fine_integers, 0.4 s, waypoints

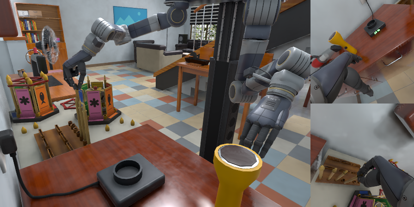R 621 -198 971, 4 -1 -100, 94 -34 4, 0, tips 15 37 125, 24 51 126, 7 52 125, -10 40 62, -21 40 56. L 351 379 893, 0 0 -100, -100 0 0, 96, tips 15 12 123, 21 -106 124, 4 -106 125, -13 -107 122, -28 -104 102. Base. Camera 829 547 1181, -59 -72 -37, -78 63 1
62062,-19849,97120,25505,17837,396,0,1490,3748,12471,2389,5103,12575,652,5160,12540,-954,4022,6241,-2130,3953,5629,35072,37938,89339,22207,-22195,-34,9600,1511,1200,12309,2107,-10568,12423,401,-10622,12529,-1251,-10690,12154,-2811,-10438,10221,0,0,0

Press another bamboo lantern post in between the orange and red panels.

52245,-22126,98868,25541,17858,331,0,1583,4159,12314,2310,4833,12482,632,4920,12432,-962,4018,6257,-2070,3947,5705,35046,37919,89360,22207,-22198,-33,9600,1511,1200,12309,2107,-10568,12423,401,-10622,12529,-1251,-10690,12154,-2811,-10438,10221,-3,-16,1
